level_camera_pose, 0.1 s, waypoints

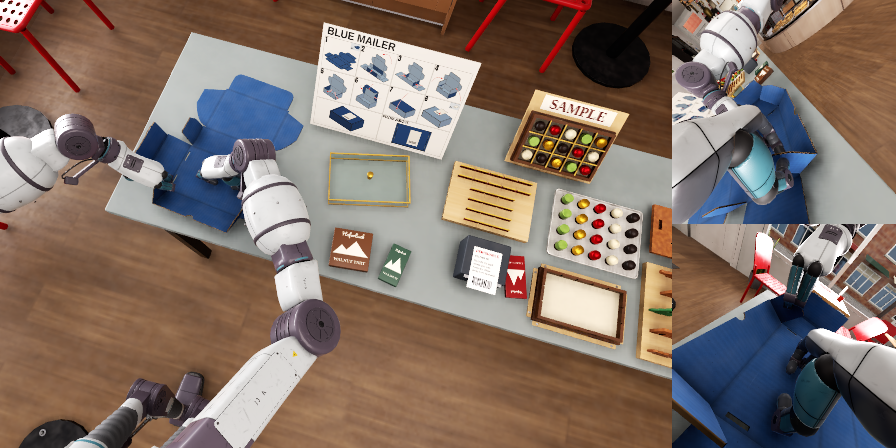R -299 1137 463, -2 100 -1, -96 -1 27, 22, tips 23 29 131, 26 88 132, 9 54 91. L -463 1076 441, 2 99 15, -96 -2 29, 0, tips 26 -48 134, 28 -67 136, 9 -56 78. Base. Camera 1936, 2 96 29, 100 -2 0
R425784366498600499404499527022t500500500i500500500m500500500 L384769360502599515404498529000t500500500i500500500m500500500 B500500500

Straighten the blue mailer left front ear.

R426788365499600499404499527018t502504501i500496501m500500497 L384769361501599514404497529000t500499500i500501500
